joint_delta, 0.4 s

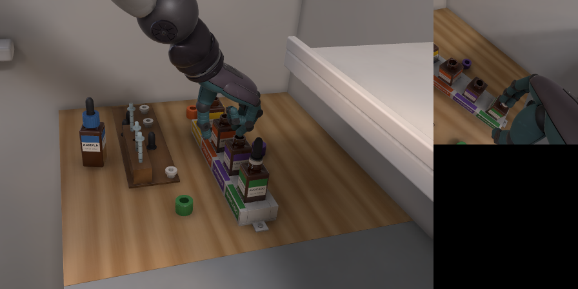R joints 74 40 29 100 6 12 -29, 447 -379 172, 4 10 -99, 86 -51 -2, 42, tips 14 19 124, 24 76 126, 7 75 125, -10 41 65, -22 39 59. Torso joints 789. Base. Camera -84 -709 534, 71 46 -53, 57 -82 7

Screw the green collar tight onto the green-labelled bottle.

R471559457627472284479501t500500500i500500500m500500500r500499500l500500500 B500500500
